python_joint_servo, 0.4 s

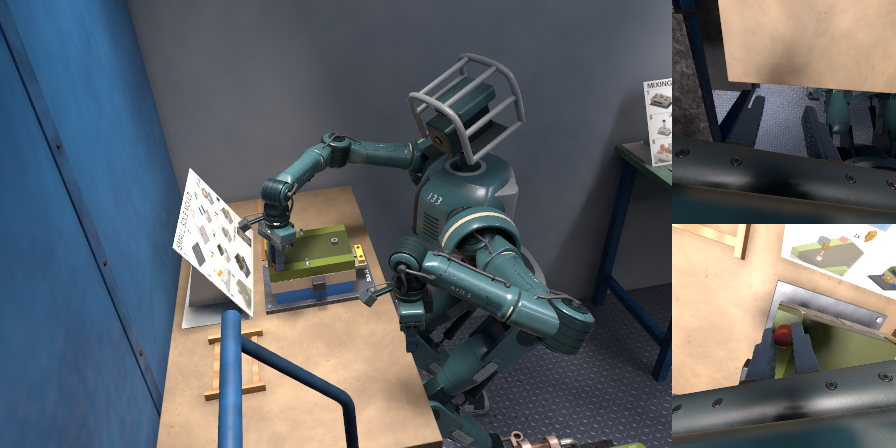R joints 104 0 -93 61 -80 86 -153, 539 61 942, 14 10 -99, 56 -83 0, 18. L joints 62 104 -34 125 113 -109 23, 255 416 984, 0 0 -100, -8 -100 0, 42. Torso joints 266. Base. Camera 405 1221 1818, -2 -83 -55, -99 8 -8
right.servo_j([1.823, 0.008, -1.617, 1.073, -1.401, 1.502, -2.666])
right.gripper.move(0.018)
left.servo_j([1.084, 1.824, -0.593, 2.182, 1.980, -1.905, 0.407])
left.gripper.move(0.042)
torso.move(0.266)
base.move(0.000, 0.000, 0.000)

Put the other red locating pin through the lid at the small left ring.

right.gripper.move(0.031)
